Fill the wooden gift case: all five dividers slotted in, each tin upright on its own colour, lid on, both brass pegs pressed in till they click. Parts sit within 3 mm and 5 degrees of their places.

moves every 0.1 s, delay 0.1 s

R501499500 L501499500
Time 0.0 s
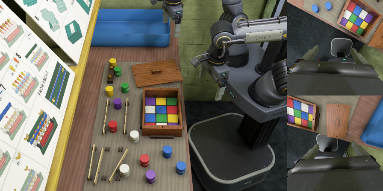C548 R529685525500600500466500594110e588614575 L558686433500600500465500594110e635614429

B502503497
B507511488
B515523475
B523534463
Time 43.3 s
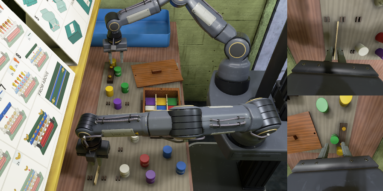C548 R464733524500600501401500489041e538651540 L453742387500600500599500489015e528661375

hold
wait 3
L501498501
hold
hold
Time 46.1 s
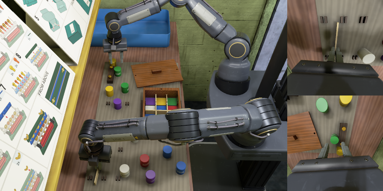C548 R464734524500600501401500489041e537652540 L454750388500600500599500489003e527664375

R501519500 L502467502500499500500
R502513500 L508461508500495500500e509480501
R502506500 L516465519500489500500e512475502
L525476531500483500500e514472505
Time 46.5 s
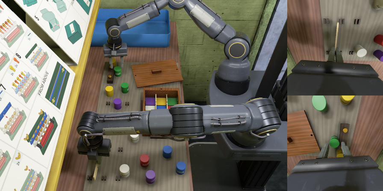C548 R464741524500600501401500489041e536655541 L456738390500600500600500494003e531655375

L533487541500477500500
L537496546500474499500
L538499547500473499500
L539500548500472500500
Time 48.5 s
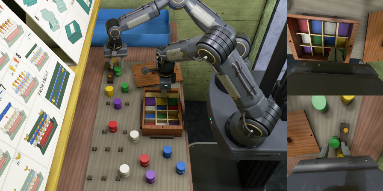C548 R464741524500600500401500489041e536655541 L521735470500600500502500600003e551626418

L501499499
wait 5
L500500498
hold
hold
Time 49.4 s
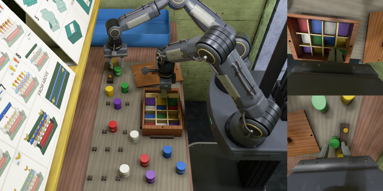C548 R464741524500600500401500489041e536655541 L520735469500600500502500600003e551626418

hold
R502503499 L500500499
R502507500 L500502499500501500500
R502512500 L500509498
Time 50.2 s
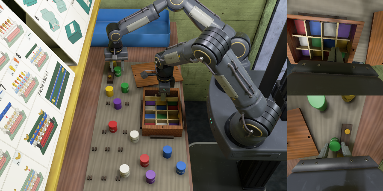C548 R464747524500600500401500489041e535657541 L520741469500600500502500600003e548628420

hold
L501500500
hold
R501499500
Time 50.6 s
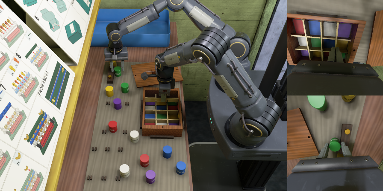C548 R464747525500600500401500489041e535657541 L520742469500600500502500600003e548628420

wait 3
L500500500
L500501500
R501499499 L501503500500499500500
L501505500
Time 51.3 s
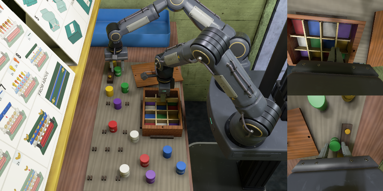C548 R464747525500600500401500489041e535657541 L520743469500600500502500600003e548629421

hold
hold
hold
L501505499
L501511499
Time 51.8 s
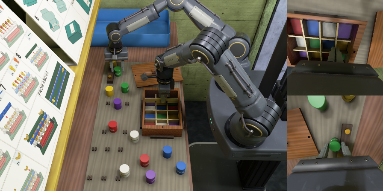C548 R464747524500600500401500489041e535657541 L520744469500600500502500600003e547630422

L501514499
L501511499
L501506499
hold
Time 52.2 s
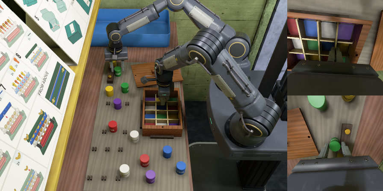C548 R464747525500600500401500489041e535657541 L520749469500600500502500600003e546632424

hold
R501499499500500500460 L501500499500500500538
hold
hold
hold
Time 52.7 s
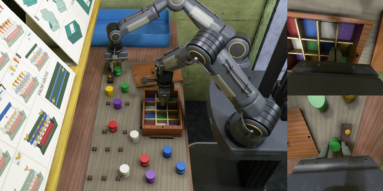C548 R464747524500600500401500489037e535657541 L520749469500600499502501600011e545632424

hold
hold
R501498499 L501498500
R501493499 L501494500
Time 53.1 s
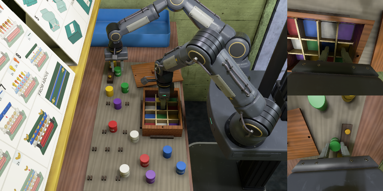C548 R464747524500600500401500489035e535657541 L520749469500600499502501600041e546632424

R503486497 L500487499
R509474489 L500476497
R517464478 L500468493500502500500
R526466464e515473495 L498471481500505500500
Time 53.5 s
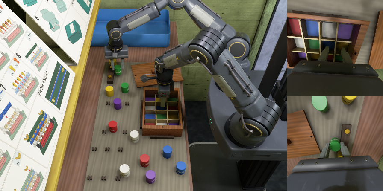C548 R466739522500600500401500489035e539650540 L520742469500600500502500600041e549628419

R533478455 L496482466500508500500
R537488451 L493492452500511500500
R537492450 L491498443500514500500
R538494449 L490500439500515500500
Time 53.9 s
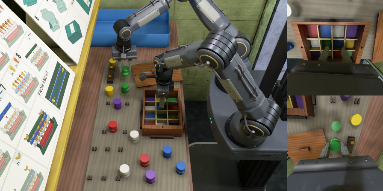C548 R481731501499600500401499489035e544640536 L516736451500600500518500598041e552624405

R538495450 L491500439500515500500
R538495451 L492499441500515500500
R538494450 L491499440500515500500e510502461
R537494451 L490499441500514500500
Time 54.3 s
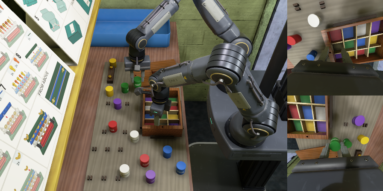C548 R494729482499600501401500489035e547634528 L512736429500600500536500593041e556623388

R537495451 L490499440499515500500
R537495451 L491499441499515500500
R537495452 L491500440499515500500
R532498459 L491500440500515500500
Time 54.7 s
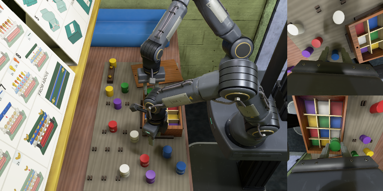C548 R509727462500600500401500489035e547630517 L508736404500600500555500584041e560625376

R525502468 L491500443500515501500
R515508481 L492504452500512501500
R507510493 L494509463499509500500
R502508500 L497513479499506500500
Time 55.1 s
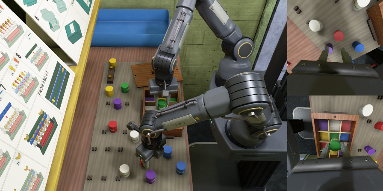C548 R518729450500600501401500489035e546631511 L503737382500600501569500572041e561628368

L499512493
L501508499
R501499501
hold
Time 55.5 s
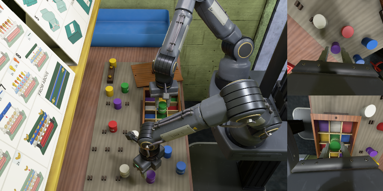C548 R518730450500600500401500489035e546631511 L503742378500600500572500569041e560630367

hold
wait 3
R500500502 L501498502
L501498503
R501500502
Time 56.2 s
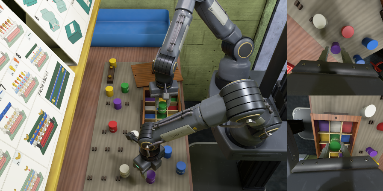C548 R518731450500600500401500489035e546631511 L503741378500600500572500569041e560629367

hold
R501499501
L501500500
R501500501 L501503501
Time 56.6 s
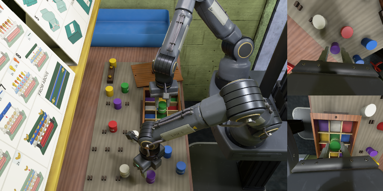C548 R518731450500600500401500489035e546631511 L503741378500600500572500569041e560629367

R501503501 L502507502
R502513501 L502511503
R502522501 L501513502
R501528500 L500509501
